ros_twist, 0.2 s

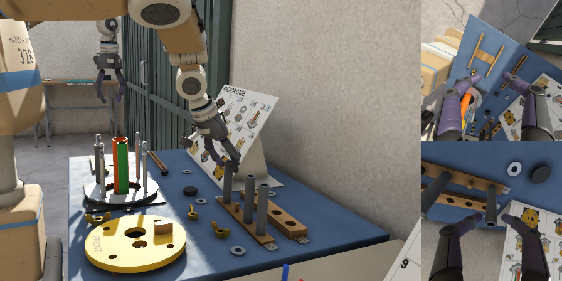R 530 -151 109, 46 12 -88, -25 97 0, 35, tips 0 -26 146, 0 26 146. L 307 301 221, 0 0 -100, 86 50 0, 38, tips 0 28 146, 0 -27 146. Base. Camera 182 -869 367, 38 89 -24, 92 -38 3

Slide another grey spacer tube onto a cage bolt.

right_twist: {linear: {x: 0.001, y: 0.001, z: -0.003}, angular: {x: 0.00, y: 0.00, z: 0.00}}
right_gripper: {position: 0.035}
right_thumb: {thumb_x: 0.000, thumb_y: 0.000, thumb_z: 0.000}
right_index: {index_x: 0.000, index_y: 0.000, index_z: 0.000}
left_twist: {linear: {x: 0.000, y: 0.000, z: 0.000}, angular: {x: 0.00, y: 0.00, z: 0.00}}
left_gripper: {position: 0.038}
left_thumb: {thumb_x: 0.000, thumb_y: 0.000, thumb_z: 0.000}
left_index: {index_x: 0.000, index_y: 0.000, index_z: 0.000}
cmd_vel: {linear: {x: 0.000, y: 0.000}, angular: {z: 0.00}}
